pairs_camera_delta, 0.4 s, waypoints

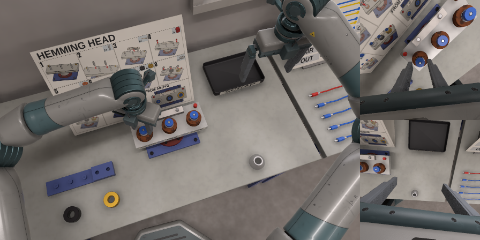R 247 -138 763, -1 38 92, 97 -22 9, 128. L -120 24 846, -1 38 93, 94 31 -12, 42. Base. Camera 959, 0 -38 -93

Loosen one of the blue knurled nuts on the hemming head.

R: position x=+0 y=+0 z=+0 rotation rx=+0.0 ry=+0.1 rz=+0.0 | L: position x=+0 y=+7 z=+18 rotation rx=-0.2 ry=+6.4 rz=+15.8 | base forward=+0 left=+0 turn_left=+0.0
